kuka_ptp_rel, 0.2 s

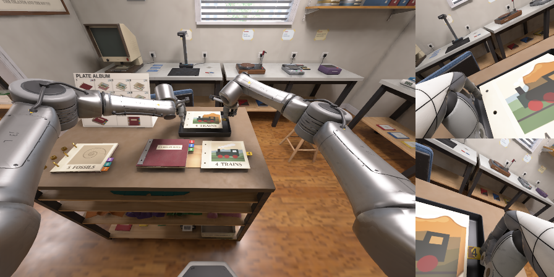R joints 78 33 -62 59 -131 75 -111, 816 -112 52, 1 7 -100, 91 -42 -2, 0, tips 22 48 87, 19 51 134, 7 47 80, -11 44 72. L joints 88 46 -98 85 60 -42 84, 818 134 57, 2 -19 -98, -100 -5 -1, 62, tips 10 3 134, 14 -103 136, 7 -47 74, -11 -44 66. Torso joints 689. Base. Head 0 42. Camera 142 0 514, 74 0 -67, 0 -100 0

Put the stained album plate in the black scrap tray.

R: PTP_REL {A1 0.00, A2 -0.29, A3 -0.09, A4 -0.17, A5 -0.10, A6 -0.06, A7 0.16}
R: SET_index({index_x -0.8, index_y 1.1, index_z -0.3})
L: PTP_REL {A1 1.10, A2 -1.25, A3 -1.26, A4 -0.57, A5 0.14, A6 -2.81, A7 -1.18}
L: GRIP(47.3)
